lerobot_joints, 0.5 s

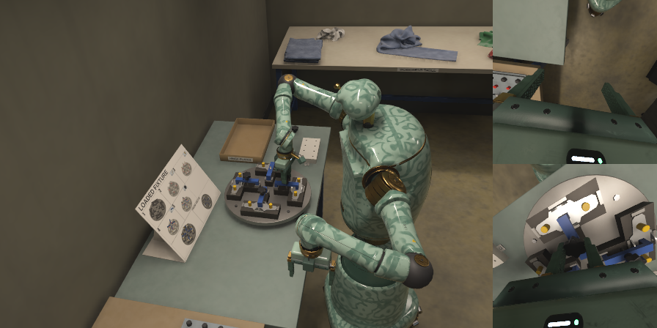R joints 117 38 -116 129 -111 83 -88, 367 -145 949, 0 0 -100, 49 87 0, 34. L joints 132 94 -107 121 -133 133 -131, 341 451 1045, 0 0 -100, -94 34 0, 110. Torso joints 302. Base. Camera 453 1275 2126, 4 -79 -61, -100 1 -9
{"right_j1.pos": 117.4, "right_j2.pos": 38.4, "right_j3.pos": -115.8, "right_j4.pos": 129.3, "right_j5.pos": -110.8, "right_j6.pos": 83.2, "right_j7.pos": -87.9, "right_grip.pos": 31, "left_j1.pos": 132.2, "left_j2.pos": 94.5, "left_j3.pos": -107.4, "left_j4.pos": 121.3, "left_j5.pos": -132.6, "left_j6.pos": 132.6, "left_j7.pos": -130.8, "left_grip.pos": 100, "t1.pos": 302.3, "forward.pos": 0.0, "left.pos": 0.0, "turn_left.pos": 0.0}

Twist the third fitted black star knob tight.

{"right_j1.pos": 111.0, "right_j2.pos": 40.4, "right_j3.pos": -108.8, "right_j4.pos": 129.2, "right_j5.pos": -115.9, "right_j6.pos": 90.3, "right_j7.pos": -27.0, "right_grip.pos": 22, "left_j1.pos": 132.2, "left_j2.pos": 94.4, "left_j3.pos": -107.4, "left_j4.pos": 121.2, "left_j5.pos": -132.5, "left_j6.pos": 132.5, "left_j7.pos": -130.8, "left_grip.pos": 100, "t1.pos": 302.3, "forward.pos": -0.1, "left.pos": 0.0, "turn_left.pos": 0.0}
